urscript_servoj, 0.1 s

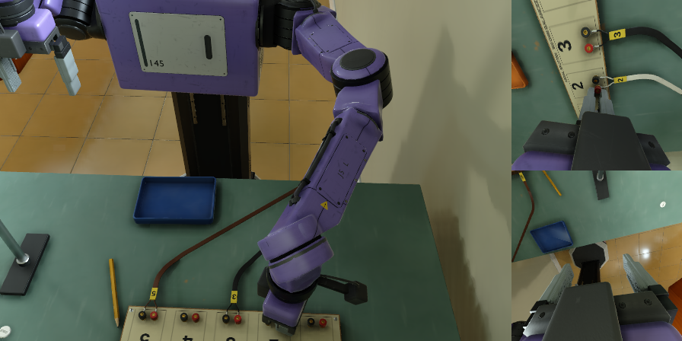R joints 151 44 64 108 -4 -120 98, 390 -165 270, 0 0 -100, 0 -100 0, 94. L joints 102 29 69 53 -41 -102 -55, 656 267 36, 1 0 -100, -95 31 -1, 11. Torso joints 606. Base. Camera 962 253 722, -67 -7 -74, -10 99 -1
servoj([2.6328, 0.7669, 1.1237, 1.8763, -0.0673, -2.1025, 1.7052]) # right
rq_move(0) # right
servoj([1.7812, 0.5078, 1.2091, 0.9293, -0.7211, -1.7727, -0.9613]) # left
rq_move(226) # left
set_torso([0.606])
set_base([0.000, 0.000, 0.0000])

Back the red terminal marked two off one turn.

servoj([2.6321, 0.7679, 1.1234, 1.8764, -0.0684, -2.1022, 1.7043]) # right
servoj([1.8484, 0.5105, 1.0863, 0.9784, -0.6485, -1.7209, -0.3063]) # left
rq_move(255) # left
